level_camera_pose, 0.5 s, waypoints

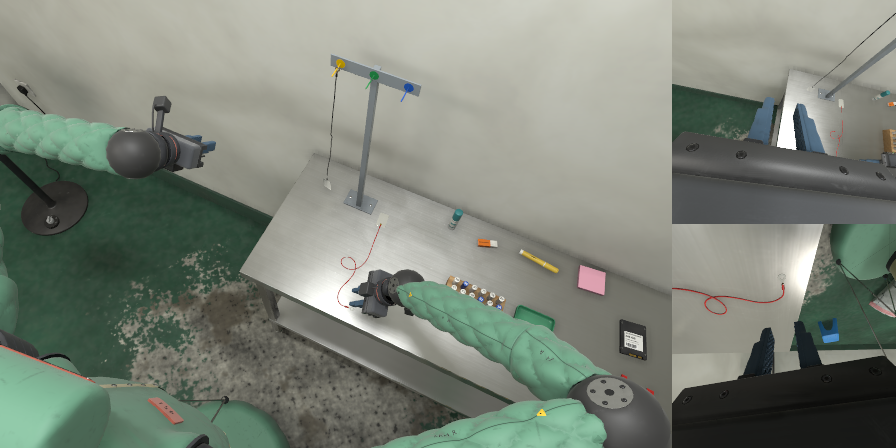R 79 1133 396, -52 84 18, -20 9 -98, 26. L -273 763 616, 32 67 67, 90 0 -43, 26. Camera 1235, 2 88 48, 100 -2 0
R520783349448584518480509402026 L432691404532567567590500457026

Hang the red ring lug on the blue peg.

R518792349446583516472500404026
